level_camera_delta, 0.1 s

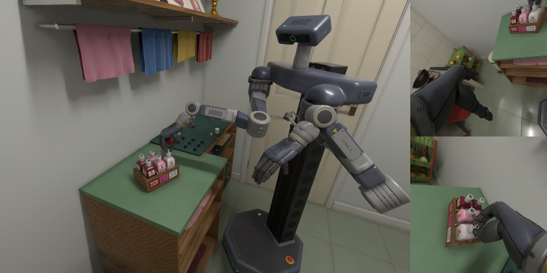R -159 514 866, -7 100 -1, -96 -7 -27, 3, tips 15 37 124, 24 56 125, 5 54 124, -10 42 56, -22 42 51. L 239 414 558, 0 100 0, 96 0 28, 96, tips 15 12 123, 21 -106 124, 4 -106 125, -13 -107 122, -28 -104 102. Base. Camera 678, 2 45 89, 100 -4 0

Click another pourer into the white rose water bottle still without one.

R500501500500500500502t500498500i500502500m500502500r500500500l501499501 L500500500 B500500500
